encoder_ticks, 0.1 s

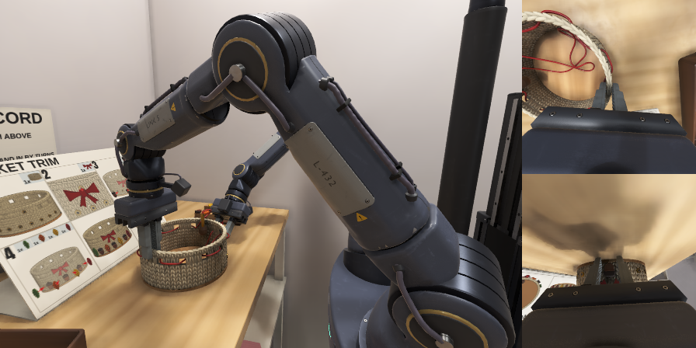R joints 25 35 21 106 23 34 -103, 489 -116 16, 18 68 -71, -97 26 -1, 27. L joints -18 42 1 75 -21 71 12, 544 90 85, 0 0 -100, 25 97 0, 11. Torso joints 402. Base. Camera 213 520 347, 22 -95 -20, -97 -23 1
2327,2450,2293,3255,2306,2440,874,27,1846,2528,2055,2896,1814,2851,2181,11,402,0,0,2048

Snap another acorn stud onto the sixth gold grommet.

2349,2438,2294,3257,2305,2458,862,27,1847,2529,2055,2896,1814,2852,2182,0,402,0,0,2048
